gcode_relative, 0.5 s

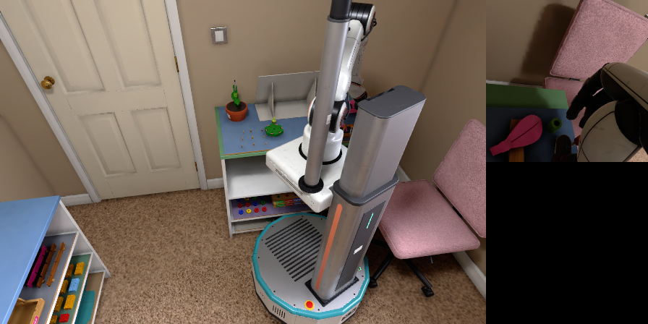R 212 -526 812, 8 -10 -99, -82 -58 -1, 15, tips 24 41 155, 24 92 157, 9 62 105, -14 57 94, -31 55 85. Base. Camera -574 730 1766, 64 -37 -67, -53 -85 -4

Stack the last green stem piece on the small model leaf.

G91 G1 X-8.3 Y-18.2 Z-31.8 A-0.4 B-0.1 C0.0 S14.7
